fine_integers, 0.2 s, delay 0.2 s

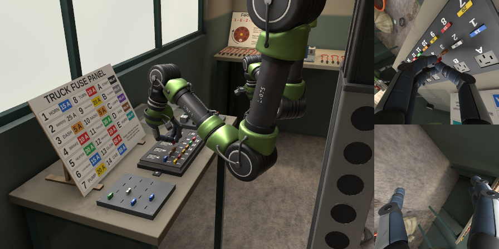R 299 -581 2, 34 -52 -78, 55 -57 61, 126, tips 0 -75 146, 12 74 147, -12 74 147. L 419 28 74, -20 -42 -88, 70 57 -43, 0, tips 0 5 143, 12 -7 146, -12 0 144. Base. Camera 12 938 572, 33 -85 -41, -93 -36 0
29946,-58110,158,23173,8846,1765,12610,0,-7486,14558,1152,7366,14673,-1151,7366,14673,41912,2826,7430,-12349,-27744,7583,0,0,479,14322,1151,-709,14596,-1151,24,14367,0,0,0

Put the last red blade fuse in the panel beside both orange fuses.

29936,-58104,163,23165,8845,1776,12610,0,-7483,14560,1151,7360,14675,-1151,7360,14675,41747,272,5615,-12120,-27678,7737,0,0,-1236,13404,1152,1268,13513,-1151,1089,13719,-1,2,-1
